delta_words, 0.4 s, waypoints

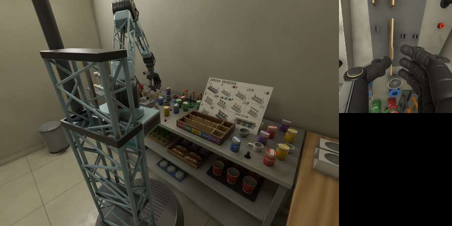R -154 452 1411, 11 98 15, 55 -19 81, 16, tips 0 -20 176, 30 18 178, 0 19 178, -30 18 178. Base. Camera 1367, -1 46 89, 100 3 0

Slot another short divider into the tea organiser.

R down 45 near 1 tipaway 0 open 1t500499500i500500500m500500500r500499500 B500500500
